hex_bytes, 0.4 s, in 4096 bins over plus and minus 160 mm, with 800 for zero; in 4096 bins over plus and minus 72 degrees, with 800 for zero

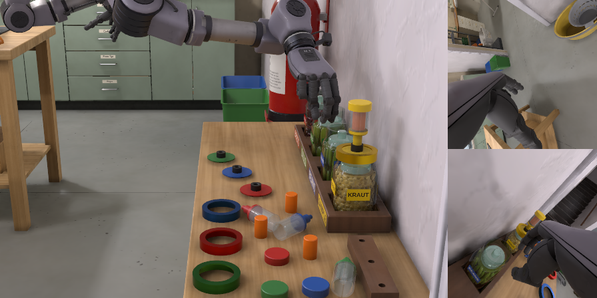R 195 345 1207, 5 99 -16, 31 -17 -94, 37, tips 15 21 124, 23 72 125, 5 72 125, -11 40 61, -27 39 55. L -429 327 2196, -65 73 19, -64 -39 -66, 96, tips 15 12 123, 26 -105 124, 5 -106 125, -16 -106 122, -40 -102 103. Base. Camera 507, 0 33 95, 100 0 0

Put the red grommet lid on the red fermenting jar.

3E969BB428887F37EC9A980080E80D8008008008008008008058008238037F6826800800800800800800000800800800800800800800800800800800800800800800800800800
